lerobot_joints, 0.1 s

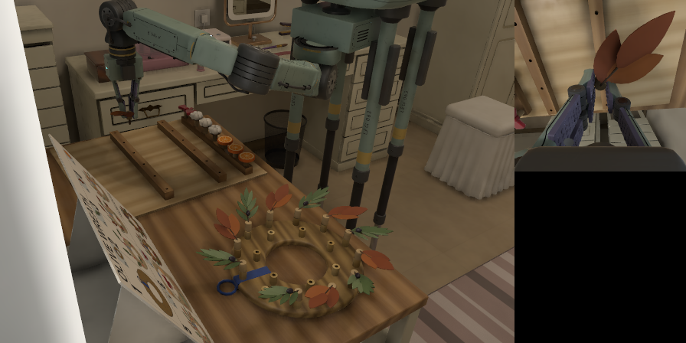R joints -17 109 80 93 71 98 31, 667 -273 146, 1 0 -100, 94 -33 1, 14. Torso joints 589. Base. Camera 1293 722 672, -65 -55 -52, -67 74 5
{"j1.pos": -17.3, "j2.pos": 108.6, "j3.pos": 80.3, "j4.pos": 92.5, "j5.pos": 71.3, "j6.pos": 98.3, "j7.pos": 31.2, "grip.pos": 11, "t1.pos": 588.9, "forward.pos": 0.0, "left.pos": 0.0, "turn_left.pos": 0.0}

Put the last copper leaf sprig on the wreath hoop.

{"j1.pos": -26.1, "j2.pos": 110.3, "j3.pos": 80.7, "j4.pos": 96.2, "j5.pos": 68.9, "j6.pos": 96.5, "j7.pos": 10.4, "grip.pos": 0, "t1.pos": 588.9, "forward.pos": -0.2, "left.pos": -0.1, "turn_left.pos": 0.0}
